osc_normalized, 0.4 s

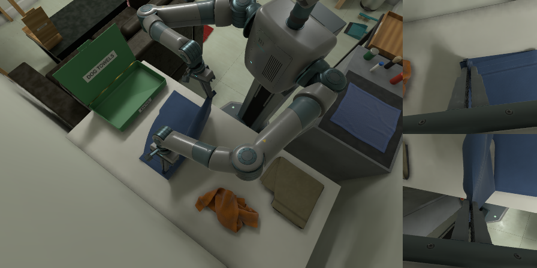R 354 -92 261, -18 35 -92, 19 -90 -38, 5. L 736 57 134, 26 19 -95, 33 -94 -10, 6. Base. Camera 716 285 1112, -22 -25 -94, -80 60 3

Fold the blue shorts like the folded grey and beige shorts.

[-0.003, -0.008, -0.123, 0.000, 0.000, 0.000, 1.00, -0.007, 0.008, -0.026, 0.000, 0.000, 0.000, 0.93, 0.000, 0.000, 0.000]
